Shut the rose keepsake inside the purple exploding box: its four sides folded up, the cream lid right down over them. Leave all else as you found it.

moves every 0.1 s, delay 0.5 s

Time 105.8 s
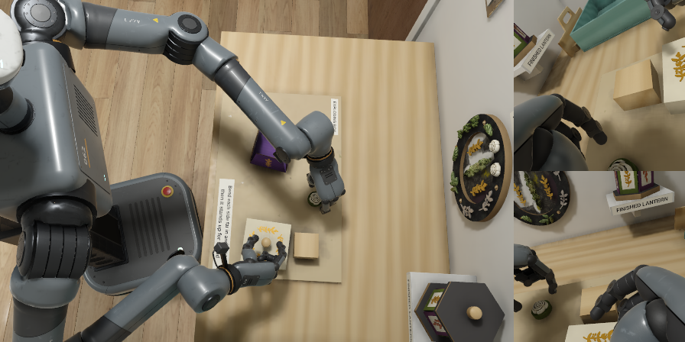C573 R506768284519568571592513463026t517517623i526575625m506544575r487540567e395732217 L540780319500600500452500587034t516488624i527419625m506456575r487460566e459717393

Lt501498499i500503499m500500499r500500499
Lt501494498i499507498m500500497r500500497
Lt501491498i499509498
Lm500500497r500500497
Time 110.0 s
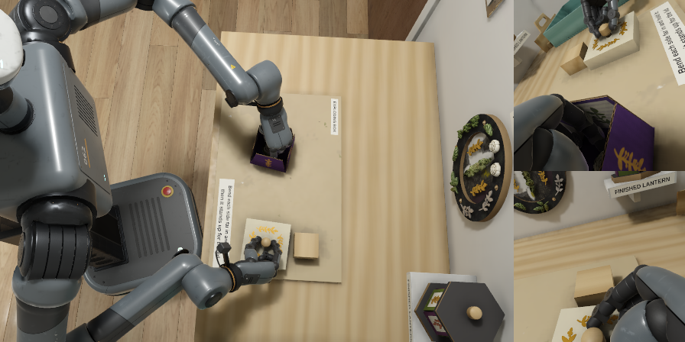C573 R507780286519568570592513462012t517523623i525560625m506544575r487540567e394737221 L511785354500600500459500591020t516479624i526429625m506455563r486458557e435721432

Rm500500497r500501498 Lt501505500i501495500m500500502r500501502
Rt501505499m500500497r500501498 Lt501503500m500501506r500501505
Ri500494498 Li500498500m500502507r500502506
Rr500501498 Lm500501507r500501506
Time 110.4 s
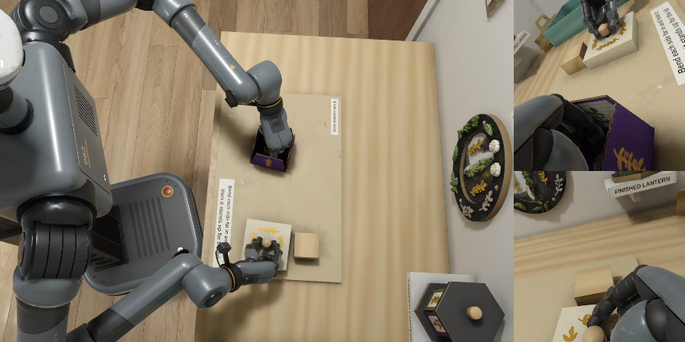C573 R507780286519568570592513462010t517526623i525561624m506544572r487540563e394737221 L510785354500600500459500591022t516480624i526428625m506455563r486458557e435721432

Rt501506499m500501499 Lm500500505r500501505
L500499500m500499504r500500503
R500499500m500500499 L500497500r500500502
R500493501m500500499r500500499 L500490500
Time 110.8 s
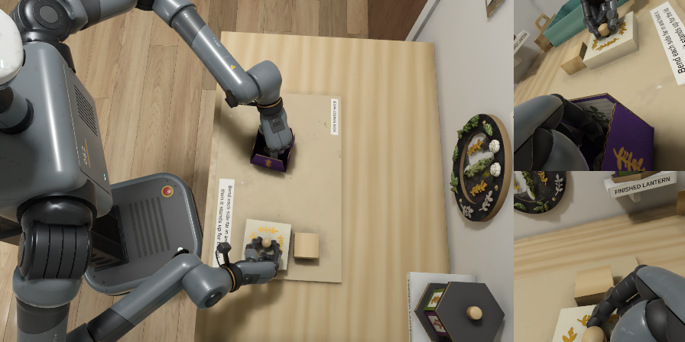C573 R507780286519568570592513462010t517526623i525560625m506544568r487541560e394737221 L510786354499600500459500591028t517484624i526423625m506456566r487459559e435721432

R500484503t501507499i499494498 L500481500
R500475509500501499500m500500499 L500468500
R500469517500502499500t502508499i500493498 L500458502
R501471527500502500500i499492497m500500499r500501499 L500457508500499500500
